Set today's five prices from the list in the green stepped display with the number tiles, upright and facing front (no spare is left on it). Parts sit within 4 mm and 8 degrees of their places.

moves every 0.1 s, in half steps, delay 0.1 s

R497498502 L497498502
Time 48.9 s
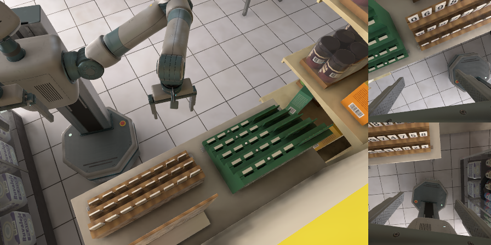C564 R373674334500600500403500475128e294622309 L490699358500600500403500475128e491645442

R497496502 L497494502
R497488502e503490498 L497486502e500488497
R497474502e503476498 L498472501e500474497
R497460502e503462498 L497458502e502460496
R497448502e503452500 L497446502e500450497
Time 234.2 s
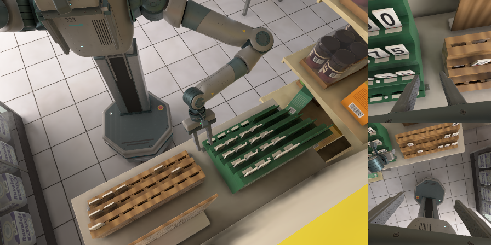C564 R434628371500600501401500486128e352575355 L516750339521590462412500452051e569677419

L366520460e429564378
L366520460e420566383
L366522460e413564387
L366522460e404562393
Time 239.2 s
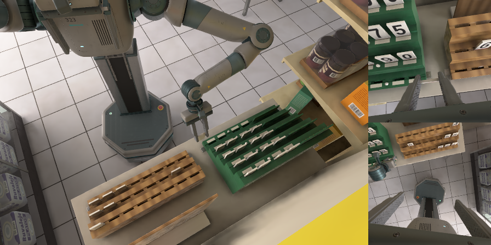C564 R434628372500600501401500486128e352575355 L527754357520590462412499452043e575669439

L624498570
L624496570
L624496570
L626498572
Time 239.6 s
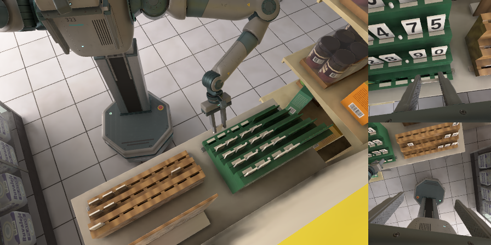C564 R434628372500600501401500486128e352575355 L548754368520590462412499452043e577653459

L624498570e489426586
L625502568
L617510550
L606524533
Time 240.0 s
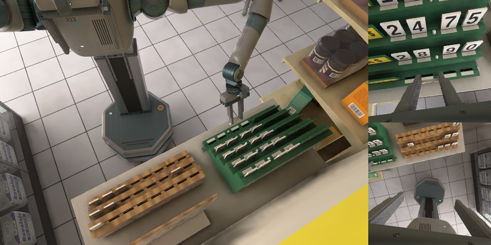C564 R434628372500600501401500486128e352575355 L569755380520590462412499452043e575642472

L577538510
L550544495
L526542490
L512532492
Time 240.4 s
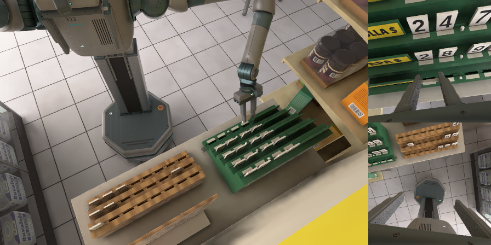C564 R434628372500600500401500486128e352575355 L582761382520590462412499452043e575644470

L503522497
L497514500
L497508500
hold
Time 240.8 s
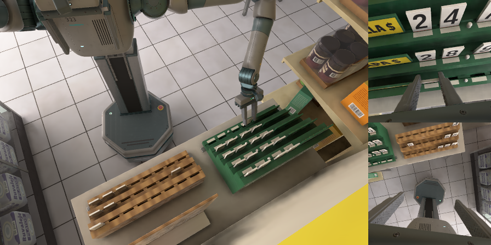C564 R434628372500600500401500486128e352575355 L583765381521590462412500452043e576646468

L499500501
hold
hold
hold
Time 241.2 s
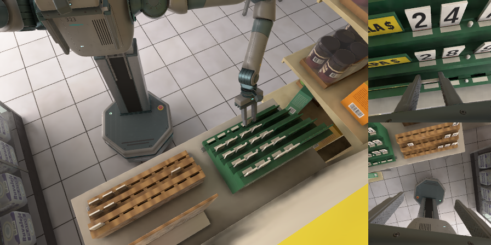C564 R434628372500600501401500486128e352575355 L584766381521590462412500452043e576646468

hold
L499502501
L500506503
L500510503
L499514501
L499516501
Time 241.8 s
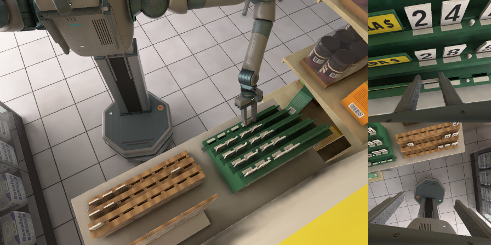C564 R434628372500600500401500486128e352575355 L584768381520590462412500452043e576647467

L497518500
L499518501
L499514501
L499508501
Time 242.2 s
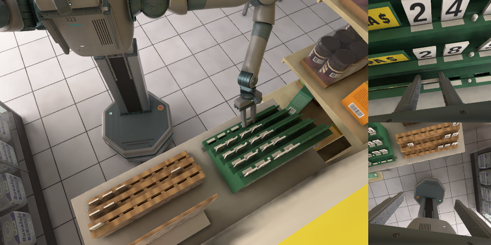C564 R434628372500600501401500486128e352575355 L584771380521590462412500452043e576649465

hold
hold
hold
L497498503500500500510
L497498503500500500508
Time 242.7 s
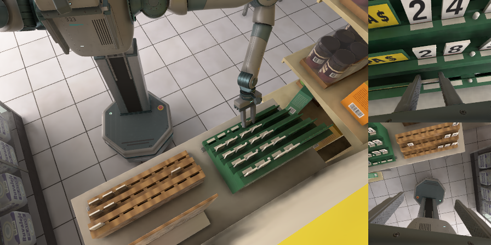C564 R434628372500600500401500486128e352575355 L584772380521590462412500452048e576649465

hold
hold
L497492503
L496480504
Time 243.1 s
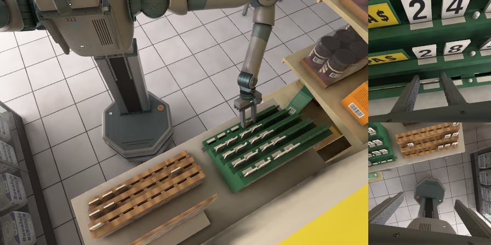C564 R434628372500600501401500486128e352575355 L584772381520590462412500452051e576649465

L490460509
L484436515
L465426513
L441432500
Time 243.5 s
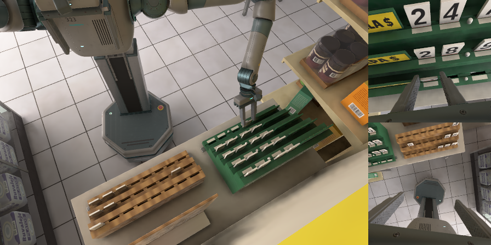C564 R434628372500600501401500486128e352575355 L582763382521590462412500452051e575644469

L412452481
L391472459
L379488443
L375496435
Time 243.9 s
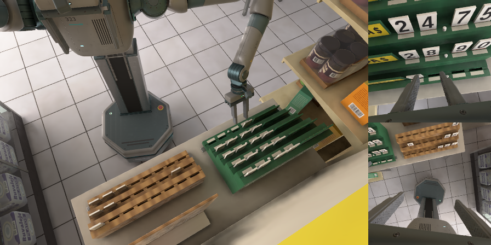C564 R434628372500600500401500486128e352575355 L566757377521590462412500452051e576647467

L374498434
L371498434
L371496434
L371496434e488586383
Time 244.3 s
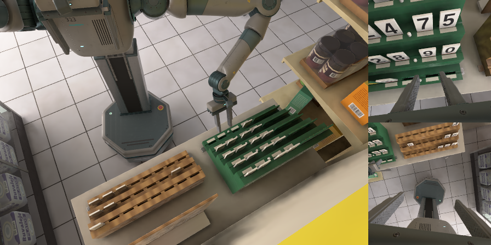C564 R434628372500600500401500486128e352575355 L544758365521590462412500452051e577660452

L373498432e481584376
L373498432e472580369
L373498432
L371498434
